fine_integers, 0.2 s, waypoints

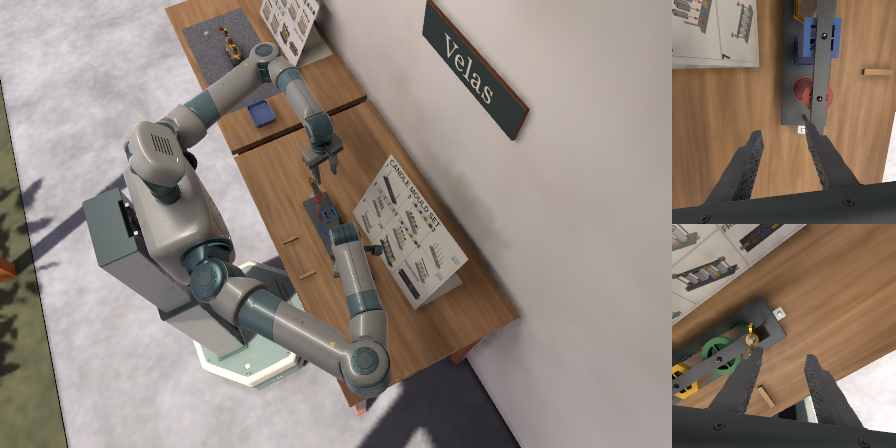R 410 -282 1021, 0 0 -100, -65 -76 0, 54. L 500 68 1025, -1 0 -100, -99 -16 1, 54. Base. Camera 227 -739 2335, 15 43 -89, 90 -44 -6
41008,-28224,102059,-29422,10925,-60,5402,50035,6770,102480,23937,-20307,-99,5395,0,0,0

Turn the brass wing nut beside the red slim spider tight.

42179,-26901,101994,-29702,10137,-28,5422,48100,6278,102427,23249,-20984,-30,5418,-3,-2,4
